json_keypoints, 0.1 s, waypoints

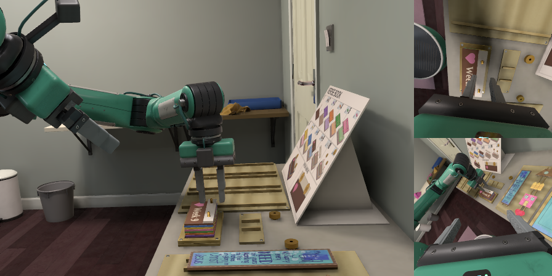R 557 -90 282, 14 78 -60, 78 -47 -42, 110. L 649 216 70, 4 1 -100, 99 12 4, 31. Camera 870 -590 354, -26 95 -18, 96 26 -6
{"right": {"points": [539.9, -183.8, 354.7, 506.5, -59.4, 309.6, 607.8, -119.9, 254.9]}, "left": {"points": [644.2, 215.2, 189.5, 674.0, 219.0, 70.5, 623.0, 213.0, 68.6]}}

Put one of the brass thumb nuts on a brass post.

{"right": {"points": [539.5, -183.1, 355.1, 506.1, -58.7, 310.0, 607.3, -119.3, 255.4]}, "left": {"points": [650.5, 227.4, 202.4, 693.3, 226.3, 87.2, 640.9, 233.7, 80.0]}}
